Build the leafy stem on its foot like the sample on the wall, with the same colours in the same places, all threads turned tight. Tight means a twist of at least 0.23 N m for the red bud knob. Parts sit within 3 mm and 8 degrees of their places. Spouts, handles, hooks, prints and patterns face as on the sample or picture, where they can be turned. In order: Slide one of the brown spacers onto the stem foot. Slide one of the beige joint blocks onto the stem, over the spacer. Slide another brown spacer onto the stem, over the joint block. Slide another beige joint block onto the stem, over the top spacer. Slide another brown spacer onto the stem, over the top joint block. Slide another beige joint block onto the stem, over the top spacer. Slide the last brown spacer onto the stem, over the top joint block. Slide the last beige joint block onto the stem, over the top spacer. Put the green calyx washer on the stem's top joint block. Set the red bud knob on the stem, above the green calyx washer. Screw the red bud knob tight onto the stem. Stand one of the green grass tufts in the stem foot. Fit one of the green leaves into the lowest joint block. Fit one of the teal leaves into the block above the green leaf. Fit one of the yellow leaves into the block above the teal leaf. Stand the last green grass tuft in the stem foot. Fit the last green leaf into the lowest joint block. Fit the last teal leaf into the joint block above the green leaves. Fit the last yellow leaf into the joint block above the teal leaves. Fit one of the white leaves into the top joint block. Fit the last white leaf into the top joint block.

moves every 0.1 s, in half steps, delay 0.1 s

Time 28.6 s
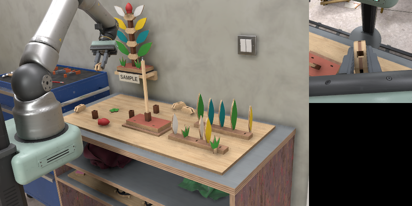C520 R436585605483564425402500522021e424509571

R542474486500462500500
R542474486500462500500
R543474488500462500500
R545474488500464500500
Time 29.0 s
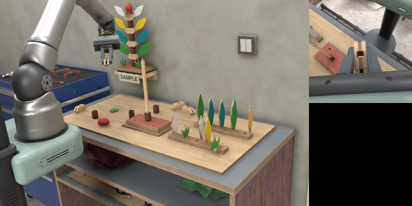C520 R446580602505564424400500493021e423505567

R545474488500464500500
R543474488500462500500
R543474490500462500500
R543474490500462498500
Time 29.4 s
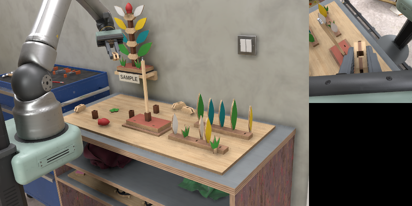C520 R456574600526564428406499465021e422499562

R543476490500464498500
R541474490502464500500
R541474492500464500500
R539476493500466500500
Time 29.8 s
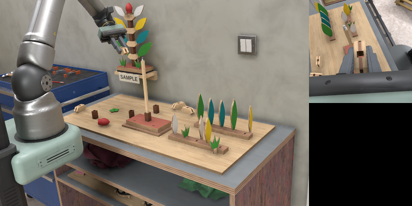C520 R465569597546564439420500440021e420492554

R530482496500472500500
R520488495500482500500
R510494499500492500500
hold
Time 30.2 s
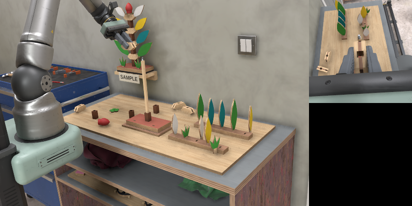C520 R472564596558564449434500425021e419488547

hold
hold
R512502488
R527502476
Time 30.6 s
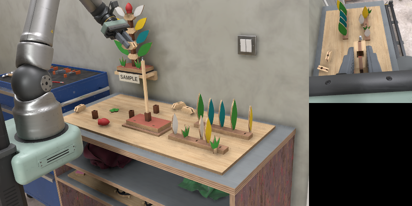C520 R473564596558564450435500424021e419487546

R545502461502500500500
R554506454
R545520461
R529534476
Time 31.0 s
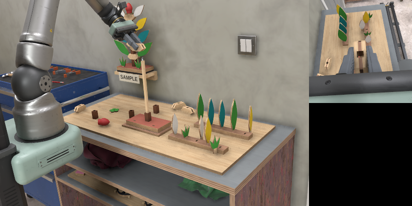C520 R483566587558565450435500424021e421485542

R513540490
R504538497
R500538500
R498544500
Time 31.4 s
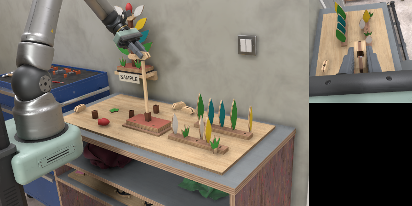C520 R485574585558564450435500424021e423487543

R498560500
R500578502
R500590502
R500594500
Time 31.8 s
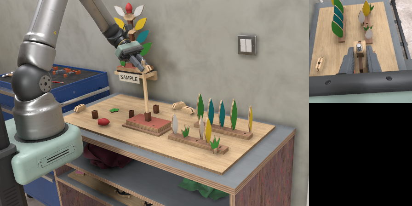C520 R485589585558564450435500424021e426491550

R500596500
R500596500
R500596500
R498594502
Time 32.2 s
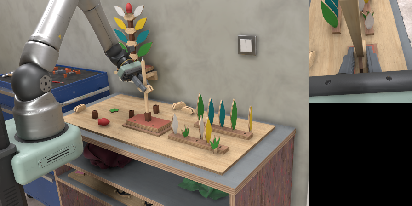C520 R485610585558564450435500424021e430501560

R498584502
R500570500
R500550500
R500530500
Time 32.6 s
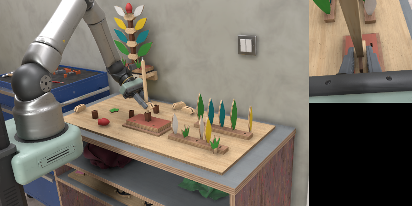C520 R485628585558564450435500424021e433512570

R500514500
hold
hold
R500502500500500500523
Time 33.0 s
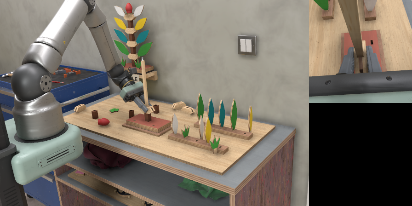C520 R485630585558564450435500424021e434515572

hold
hold
hold
R495492505
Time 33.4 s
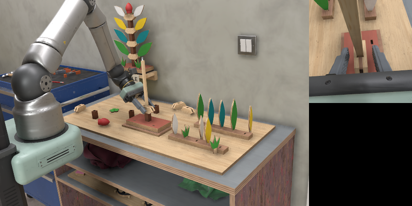C520 R485630585558564450435500424044e434515572

R484480514
R466476529500494500500
R450480545500488500500
R441494557500480500500
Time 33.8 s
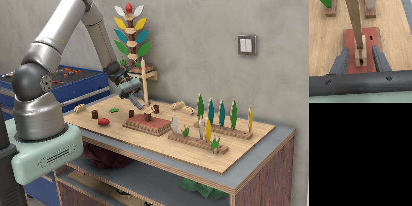C520 R480627590560564452437500422044e431513571

R441514559500472500500
R443528558500468500500
R441532559500466500500
R441530557500466500500
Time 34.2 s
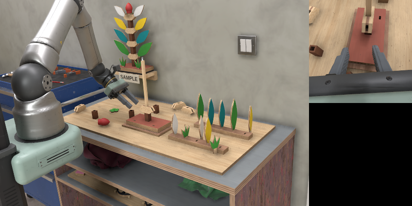C520 R469629601567564464453500412044e423514575

R445528556500468500500
R454524547500474500500
R468518533500480500500
R482510519500488500500
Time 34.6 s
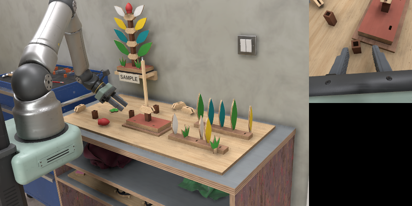C520 R456636614574564482476500403044e414519580

R493504507
R498500502
hold
hold
R516512498
